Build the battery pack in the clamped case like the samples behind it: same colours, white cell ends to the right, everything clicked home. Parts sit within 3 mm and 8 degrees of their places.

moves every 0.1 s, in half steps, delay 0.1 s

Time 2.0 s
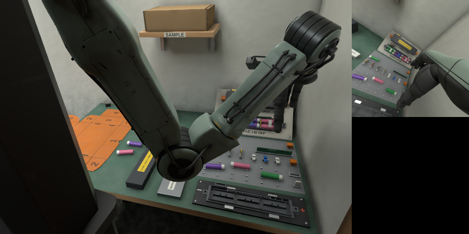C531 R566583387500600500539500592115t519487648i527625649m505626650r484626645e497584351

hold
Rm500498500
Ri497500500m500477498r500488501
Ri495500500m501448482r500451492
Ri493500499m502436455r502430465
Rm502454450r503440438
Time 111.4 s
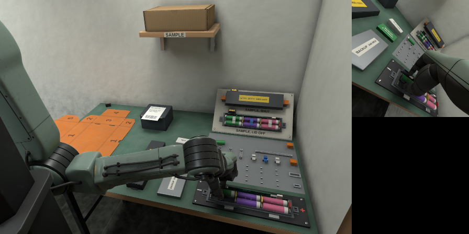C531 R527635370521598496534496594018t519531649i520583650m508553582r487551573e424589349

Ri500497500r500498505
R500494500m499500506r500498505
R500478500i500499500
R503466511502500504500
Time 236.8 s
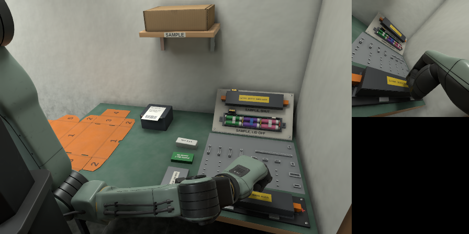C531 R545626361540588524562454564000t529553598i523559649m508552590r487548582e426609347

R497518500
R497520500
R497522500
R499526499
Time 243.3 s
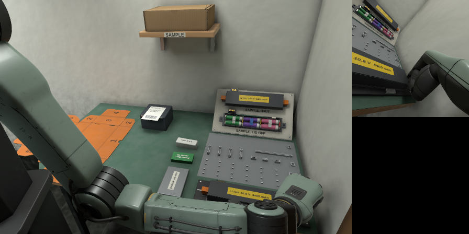C531 R574634351542587525561453564000t527552597i523559649m508553590r487548580e454600338

hold
hold
R503518503i499500500
R503500503
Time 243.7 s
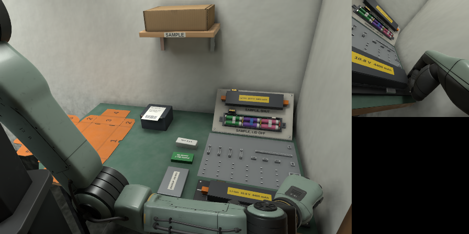C531 R574634351541588525561453564000t527552597i523559649m508553590r487548580e454600338

R503484503i500499500
R499468501i500498499
R479448499i500499500
R460440498
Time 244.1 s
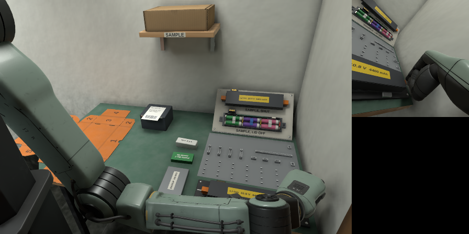C531 R573628351540588524562455564000t527553597i523557648m508553590r487548580e452601339

R462452497i500501500
R473470499
R486484500
hold
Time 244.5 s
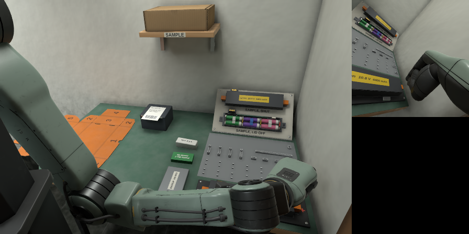C531 R566620351540588524562455564000t527553597i523557648m508553590r487548580e448603339

hold
hold
R493486499
R480468498
R459448494
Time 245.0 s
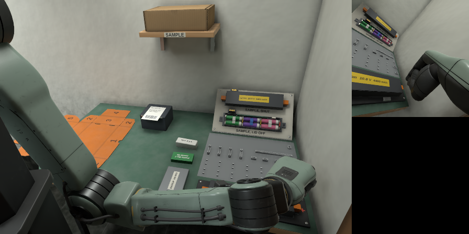C531 R565617351540588524562455564000t527553597i523558648m508553590r487548580e447603339

R442434491
R440432493
R446440493
R460458495
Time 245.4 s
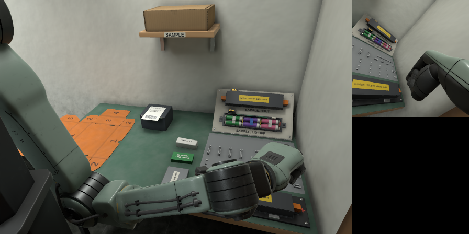C531 R553604349541588523562454564000t527553597i523558648m508553590r487548580e442605339

R476476499
R490488499
hold
hold
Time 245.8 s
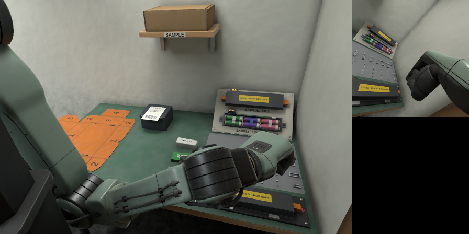C531 R548599348540588524562455564000t527553597i523558648m508553590r487548580e441605339

hold
Rt500501503i499504502m500500501
Rt499498521i498520505m499501514r500499506
Rt496478545i500541505m498511537r499503531
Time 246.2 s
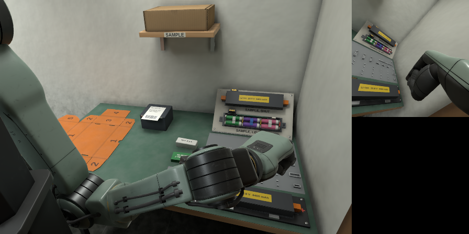C531 R549599348540588524562455564000t527553603i522564651m508552593r487548581e441605339

Rt494451547i502553500m498545554r498527557
Rt494439528i504545496m498569543r497569557
Rt497457508i505528495m499560521r499568533
Rt499479499m500529502r500550507
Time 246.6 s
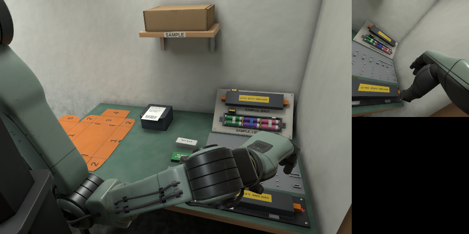C531 R549599348540588524562455564104t520495649i525621650m505615650r484605647e441605339

Rt499492499i502504499m500510500r500521498
Rm500504500
hold
hold
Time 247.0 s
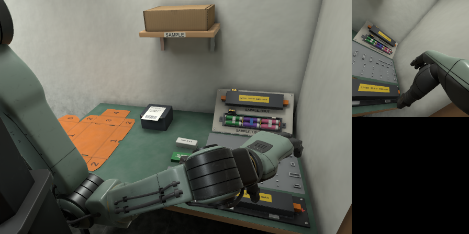C531 R549599348540588524562455564115t519488647i527625649m505626650r484626646e441605339

hold
hold
hold
hold
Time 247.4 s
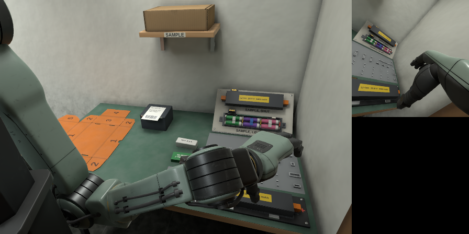C531 R549599348540588524562455564115t519487647i527625649m505626650r484626645e441605339

hold
hold
hold
hold
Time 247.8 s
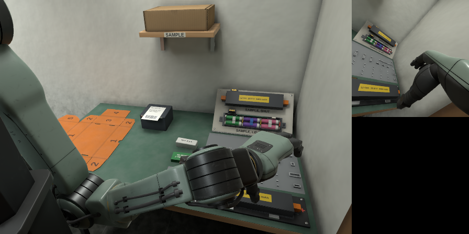C531 R549599348540588524562455564115t519487647i527625649m505626650r484626645e441605339

done
